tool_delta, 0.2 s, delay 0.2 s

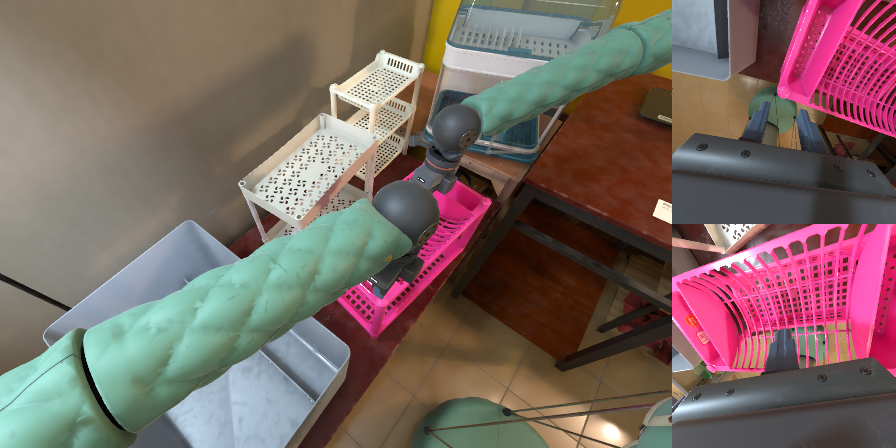R 181 590 461, -18 97 -16, 71 24 66, 0. L 77 533 242, 0 100 0, 64 1 77, 39. Base. Camera 904, -3 82 58, 100 3 0

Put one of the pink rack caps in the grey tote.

R500500500 L499498542500500498500 B500500500
